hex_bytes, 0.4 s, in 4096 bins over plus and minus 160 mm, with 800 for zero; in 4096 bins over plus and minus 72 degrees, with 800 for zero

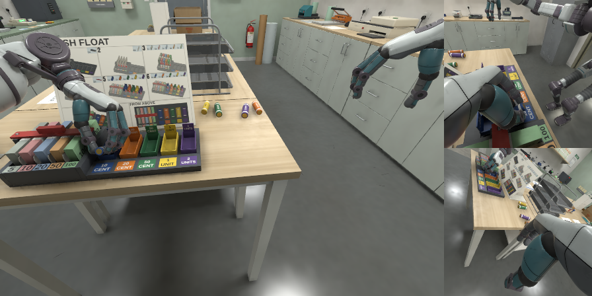R 399 197 455, 1 100 0, -85 0 52, 88, tips 21 3 153, 30 112 154, 6 112 155. L -305 304 389, 2 84 -54, -99 -4 -10, 16, tips 21 -39 153, 30 -76 155, 6 -77 154. Base. Head -7 39. Camera 370, 0 62 78, 100 0 0

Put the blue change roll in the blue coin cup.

800800800800800800417800800800800800800800800800800800800800800800D457F78498098007BC80A7FF7CE808800800800800800
